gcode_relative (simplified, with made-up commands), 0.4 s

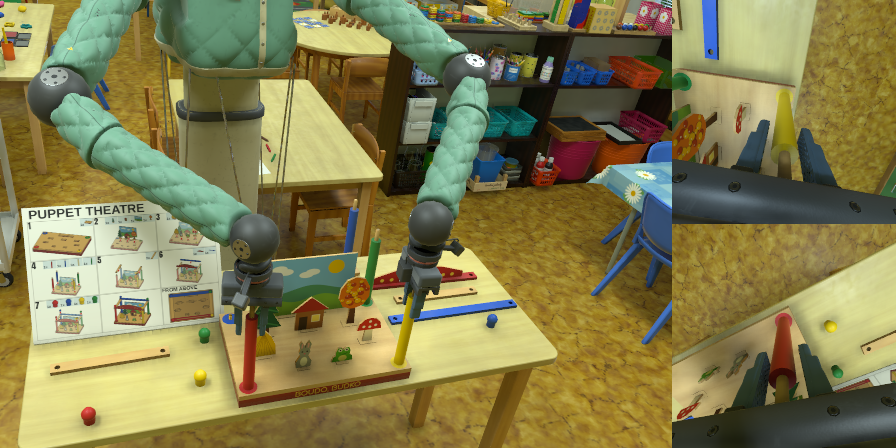R 929 -152 198, 0 0 -100, -27 -96 0, 34. L 942 193 199, 0 0 -100, 99 -12 0, 34. Camera 1790 -391 1006, -77 35 -53, 35 93 11

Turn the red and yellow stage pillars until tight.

T1 G91 G1 X0.0 Y0.0 Z-0.1 A-0.1 B0.2 C46.6 S33.9
T2 G91 G1 X-0.5 Y-0.4 Z0.5 A0.2 B-0.1 C46.1 S33.9
